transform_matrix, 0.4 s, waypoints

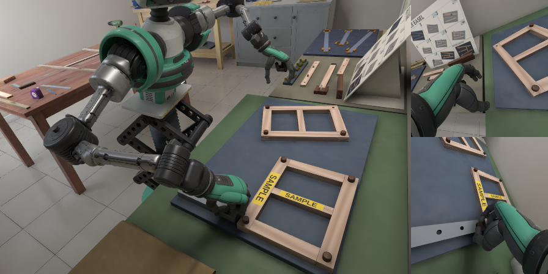R 452 -468 33, 1 -1 -100, 76 65 0, 4, tips 18 33 106, 18 59 108, 6 45 63, -10 41 57, -22 41 51. L 460 165 92, 4 -18 -98, -98 -18 -1, 64, tips 15 -7 124, 24 -86 125, 7 -86 125, -10 -41 66, -21 -39 60. Base. Camera 603 -828 519, -38 73 -56, 92 37 -13
right matrix: -0.653 0.758 0.007 0.452 0.758 0.653 -0.007 -0.468 -0.009 0.001 -1.000 0.033; gripper: 0.004; thumb: 0.018 0.033 0.106; index: 0.018 0.059 0.108; middle: 0.006 0.045 0.063; ring: -0.010 0.041 0.057; little: -0.022 0.041 0.051
left matrix: 0.171 -0.984 0.041 0.460 -0.968 -0.176 -0.178 0.165 0.183 -0.009 -0.983 0.092; gripper: 0.064; thumb: 0.015 -0.007 0.124; index: 0.024 -0.086 0.125; middle: 0.007 -0.086 0.125; ring: -0.010 -0.041 0.066; little: -0.021 -0.039 0.060
base: 0.000 0.000 0.000

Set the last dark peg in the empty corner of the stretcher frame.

right matrix: -0.653 0.758 0.006 0.451 0.758 0.653 -0.008 -0.469 -0.010 -0.001 -1.000 0.056; gripper: 0.000; thumb: 0.018 0.038 0.104; index: 0.020 0.051 0.104; ring: -0.010 0.043 0.056; little: -0.021 0.041 0.051
left matrix: 0.171 -0.984 0.041 0.460 -0.968 -0.176 -0.178 0.164 0.183 -0.010 -0.983 0.092; thumb: 0.016 -0.007 0.124; ring: -0.010 -0.041 0.067; little: -0.021 -0.039 0.059
